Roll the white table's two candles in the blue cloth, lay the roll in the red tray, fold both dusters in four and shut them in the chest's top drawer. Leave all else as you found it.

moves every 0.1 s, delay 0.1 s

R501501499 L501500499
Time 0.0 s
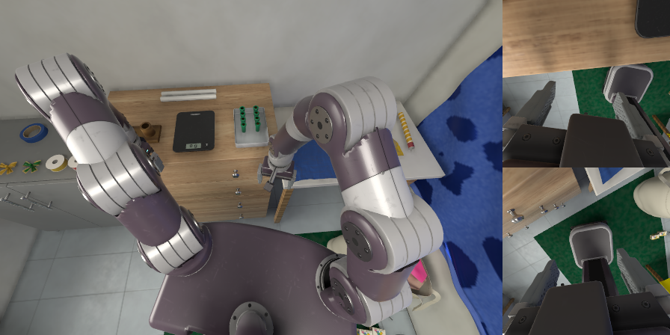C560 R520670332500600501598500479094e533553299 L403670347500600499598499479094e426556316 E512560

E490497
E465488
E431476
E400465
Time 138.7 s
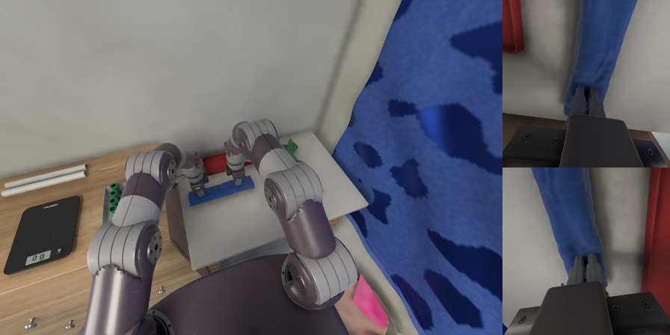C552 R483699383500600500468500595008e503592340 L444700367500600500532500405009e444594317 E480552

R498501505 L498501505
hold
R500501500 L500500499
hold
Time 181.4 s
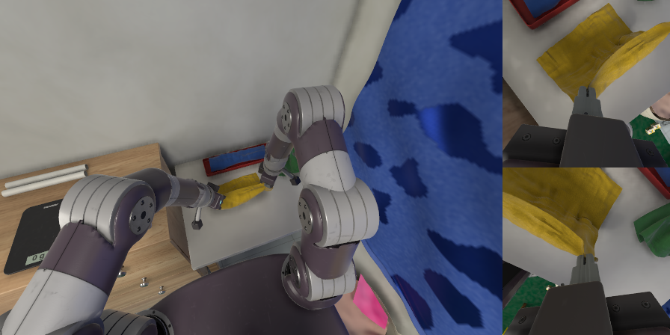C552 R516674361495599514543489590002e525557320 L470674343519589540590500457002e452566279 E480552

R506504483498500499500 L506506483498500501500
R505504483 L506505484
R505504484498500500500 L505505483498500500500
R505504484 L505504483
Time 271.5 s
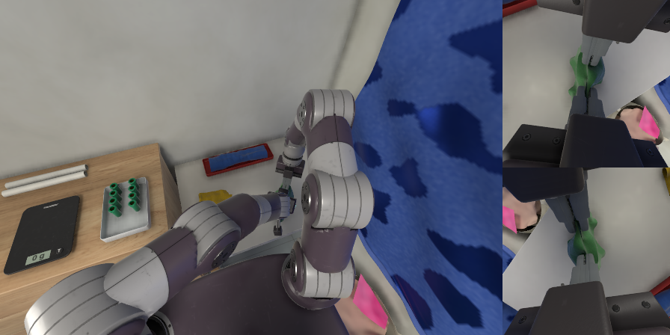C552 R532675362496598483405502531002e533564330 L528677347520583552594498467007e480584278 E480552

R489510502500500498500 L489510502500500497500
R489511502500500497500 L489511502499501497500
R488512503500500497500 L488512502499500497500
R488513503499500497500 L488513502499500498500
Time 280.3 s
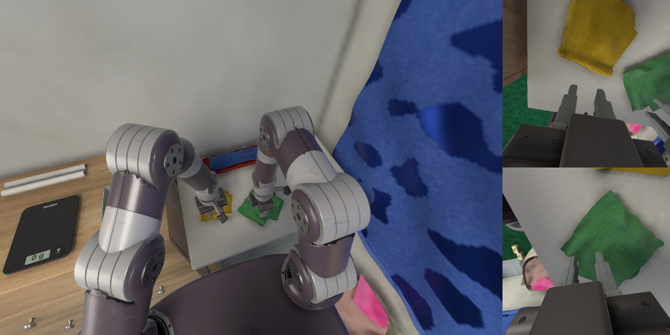C552 R509694343500600500474500597030e516570324 L465681335501600505592497540030e459562302 E480552

R497512486500508500500
L500501499
L500501499500500500500
R500500500500500500500
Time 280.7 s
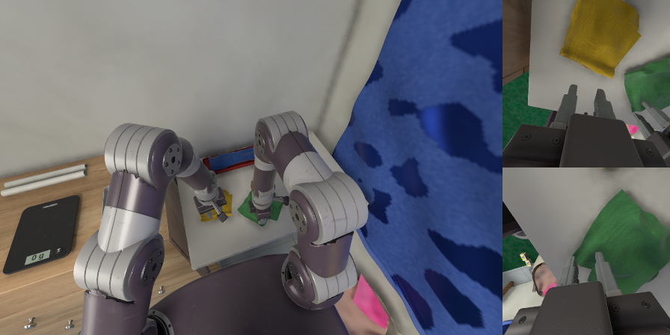C552 R508698339500600500483500599030e514573324 L465681335501600505591497542030e458562302 E480552

R500501499
hold
R500506499
R500515500
R500518500
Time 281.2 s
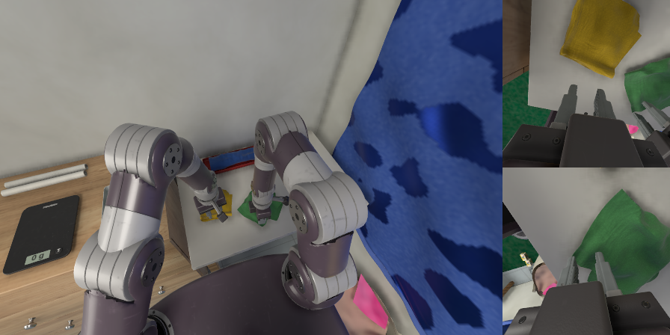C552 R508699339500600500483500599030e513576325 L465681335501600505591497542030e458562302 E480552

R500513499
R500508498
R500507499
R500506499500500500497
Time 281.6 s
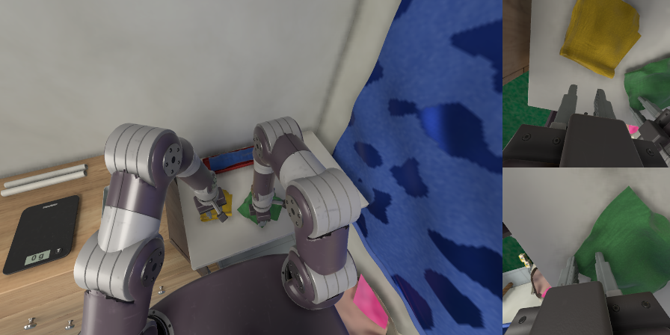C552 R508704339500600500483500599030e513579327 L465681334501600505591497542030e458562302 E480552

R500505498500500500496
hold
R501505497499500500503
hold
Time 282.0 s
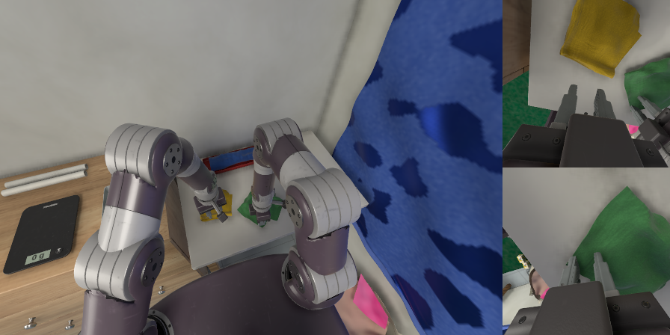C552 R508704340500600501483499599026e513579327 L465681335501600505591497542030e458562302 E480552

hold
hold
hold
R500505497499500500495
hold
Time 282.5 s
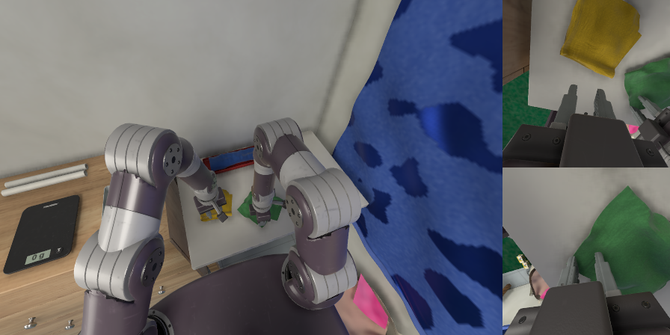C552 R508704340500600501483499599028e513579327 L465681335501600505591497542030e458562302 E480552

hold
hold
R501505497498500499496
hold
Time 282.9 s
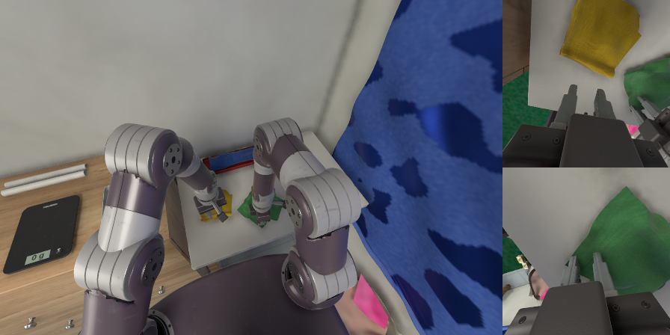C552 R508704340500600502483498599024e513579327 L465681335501600505591497542030e458562302 E480552

hold
hold
R501505496499500500496
hold
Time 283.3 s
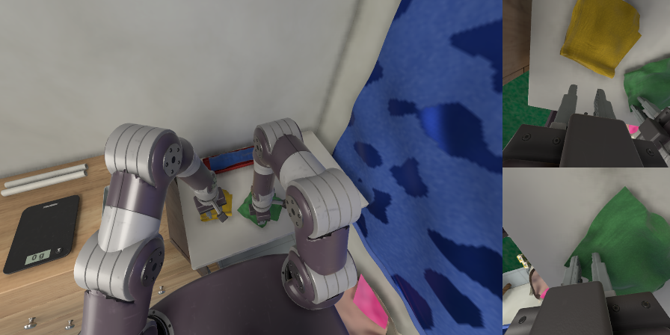C552 R508704340500600501483499599016e513579327 L465681335501600505591497542030e458562302 E480552

hold
hold
R501505496499500500495
hold
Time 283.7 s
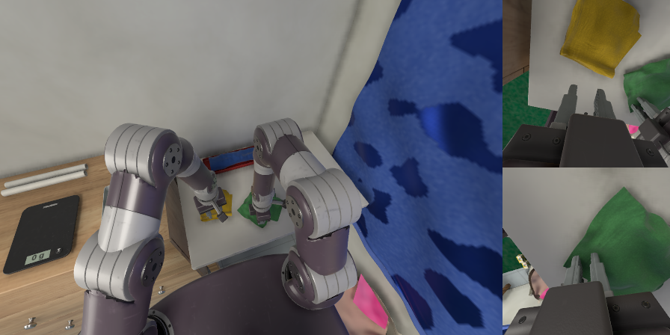C552 R508704340500600502483498598012e513579327 L465681335501600505591497542030e458562302 E480552

hold
hold
R501505496498500499497
hold
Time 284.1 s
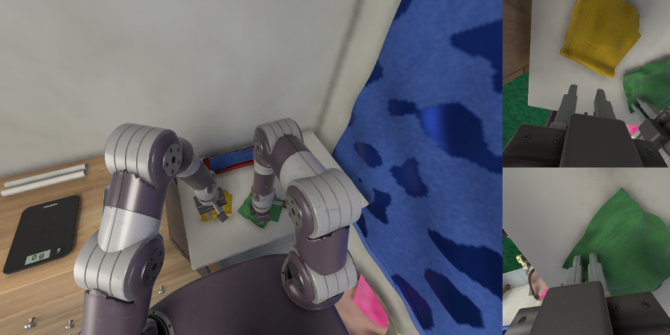C552 R508704340500600501483499598008e513580326 L465681335501600505591497542030e458562302 E480552

hold
hold
R501505495499500500497
hold
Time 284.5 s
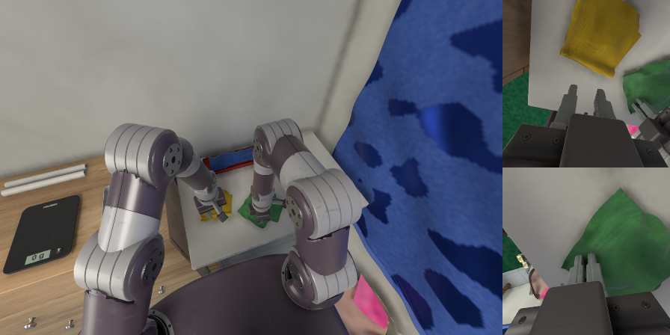C552 R508704340500600501483499598000e513580326 L465681335501600505591497542030e458562302 E480552

R501505496499500500507
hold
hold
hold
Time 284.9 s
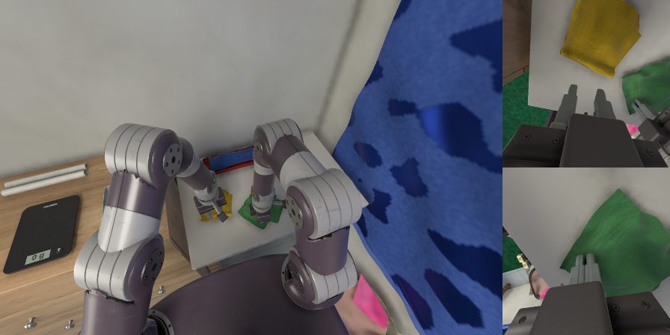C552 R508704340500600501483499598004e513580327 L465681335501600505591497542030e458562302 E480552

R500505497499501500495 L500501500
hold
R501505497
hold
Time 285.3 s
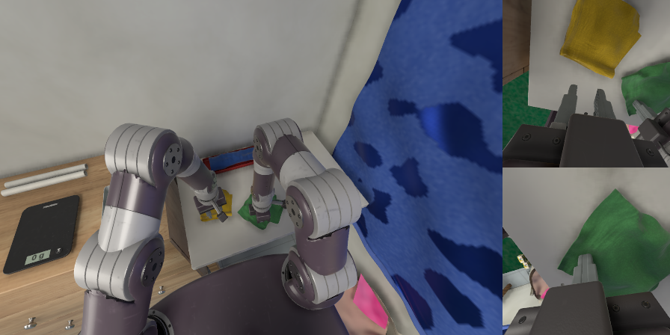C552 R508704340500600501483499599000e513579327 L465681335501600505591497542030e458562302 E480552

hold
hold
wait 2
R501499497
R500494496499499500510
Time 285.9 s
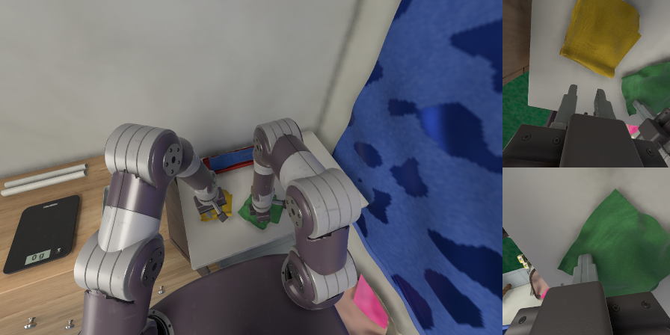C552 R508704340500600501483499599000e513579327 L465681335501600505591497542030e458562302 E480552

R499493496499493500509
R497495496500487500516
R496497494500484500500
R496497494500483500510
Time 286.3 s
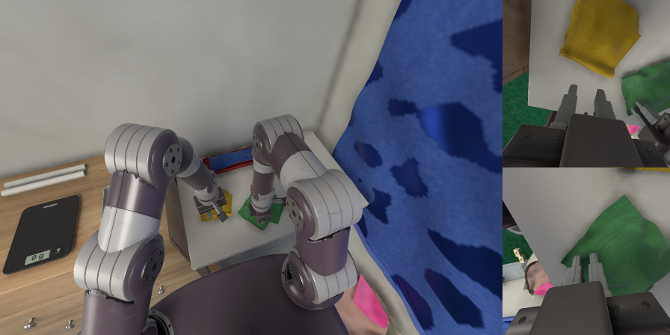C552 R508702338500600500471500596016e512577326 L465681335501600505591497542030e458562302 E480552

R496497495500483500500
R496497495500484500508
R497497494500484500500
R497497495500485500500
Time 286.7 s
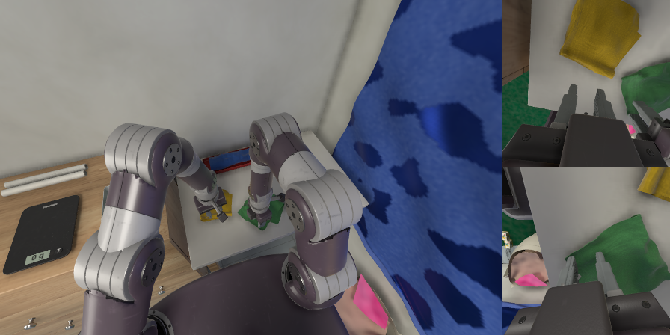C552 R506700336500600500446500584031e510574324 L465681335501600505591497542030e458562302 E480552

R498498497500491500500
R499500498
hold
R500501499500500500500
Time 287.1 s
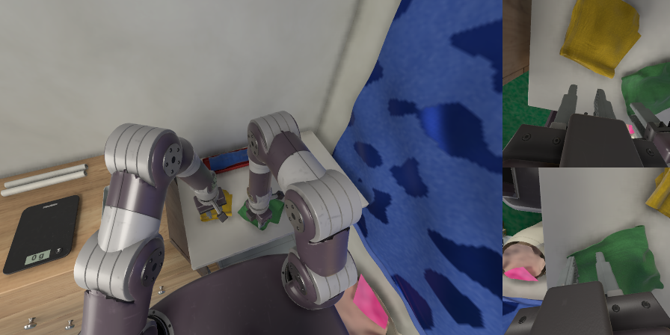C552 R505699335501600500439500579031e510574324 L465681335501600505591497542030e458562302 E480552

hold
hold
R500508497
R500514495
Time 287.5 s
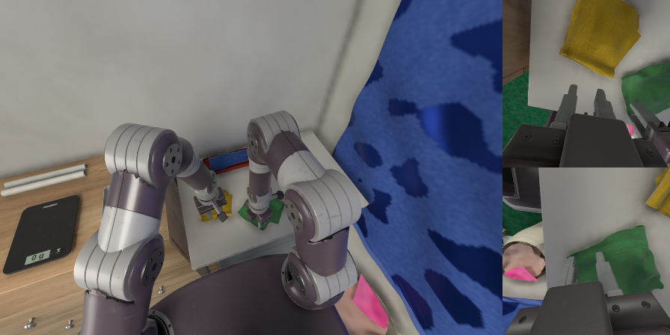C552 R505699335500600500439500579031e510574324 L465681335501600505591497542030e458562302 E480552

R500513496
R500509498
R500508499
R500507499
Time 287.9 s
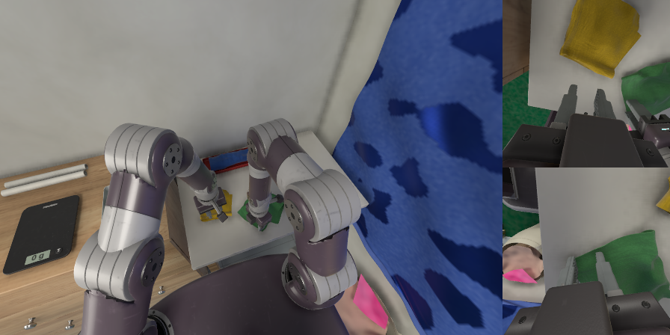C552 R506704334500600500439500579031e509578324 L465681335501600505591497542030e458562302 E480552

R500505499
hold
hold
hold
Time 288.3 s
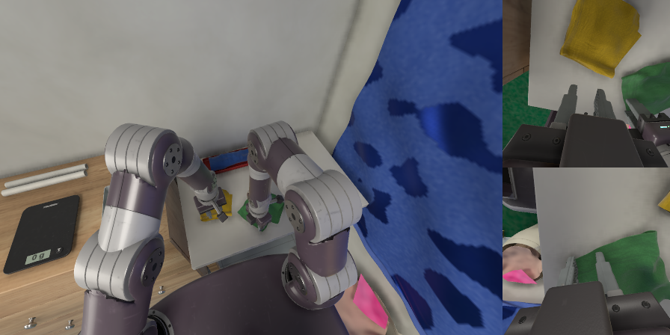C552 R505705335500600501439500579031e510580324 L465681335501600505591497542030e458562302 E480552

R500504499499500500495
hold
hold
hold
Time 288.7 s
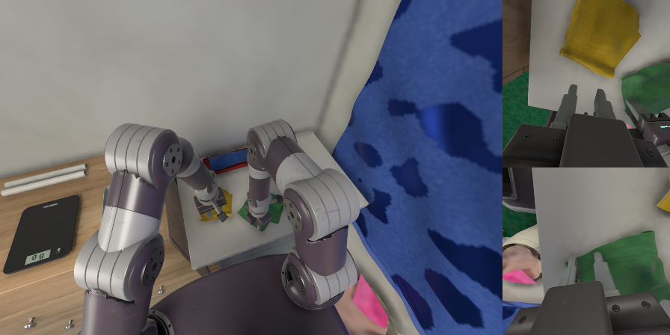C552 R505705335500600500439500579026e509579325 L465681335501600505591497542030e458562302 E480552

R501504498500500500495
hold
hold
hold
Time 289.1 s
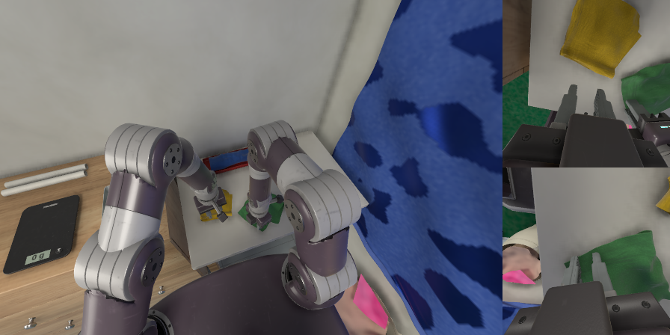C552 R505705335500600501439499579021e510579324 L465681335501600505591497542030e458562302 E480552

R501504497499500499496
hold
R502504497499500500495
hold
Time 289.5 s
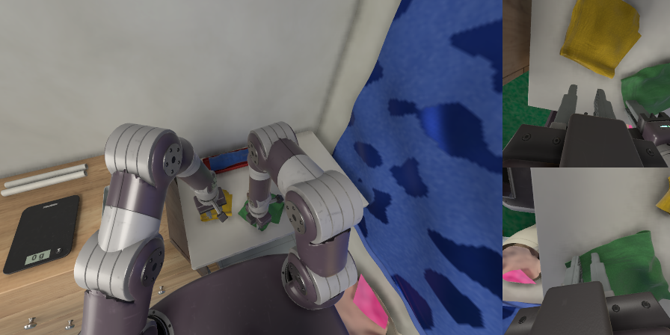C552 R505705335500600501439499579012e510580323 L465681335501600505591497542030e458562302 E480552

hold
R501504497
R501504497499500499497
R501504497499500499505
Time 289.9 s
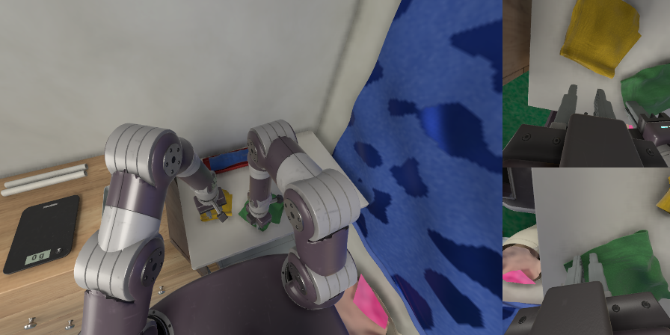C552 R505705335500600501439499579009e510579325 L465681335501600505591497542030e458562302 E480552

R501504497499500500509
hold
R501504497499500500497
hold
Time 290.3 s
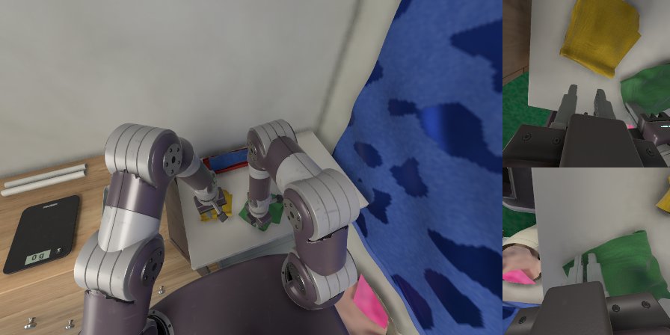C552 R505705335500600501439499579001e509579325 L465681335501600505591497542030e458562302 E480552

R501504497499500499506
hold
R501504497500500500495
hold
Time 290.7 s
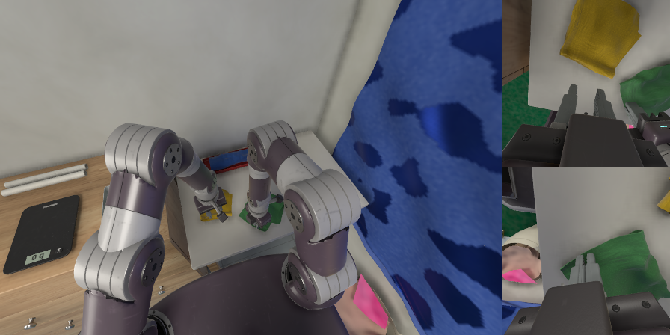C552 R505705335500600501439500579000e510580324 L465681335501600505591497542030e458562302 E480552

hold
hold
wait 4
R501498497
R501493497499501500510
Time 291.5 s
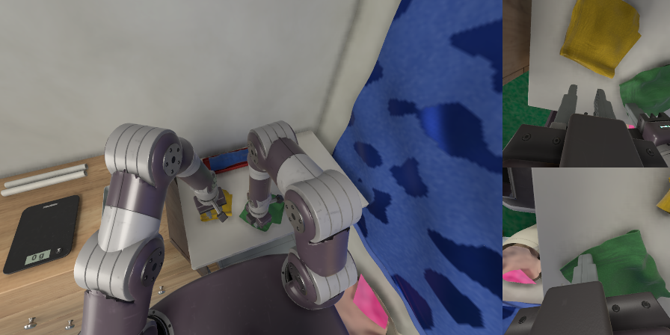C552 R505705335500600501439499579000e510579324 L465681335501600505591497542030e458562302 E480552

R502492498500502500500
R504495497501503500512
R505497497501504501500
R505497497501504501510
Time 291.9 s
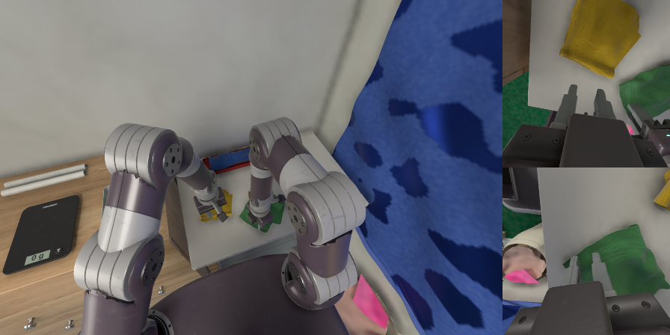C552 R507701334499600501442499581021e511576324 L465681335501600505591497542030e458562302 E480552

R505497497502504501500
R505497498502503501500
R503498498501502500500
hold
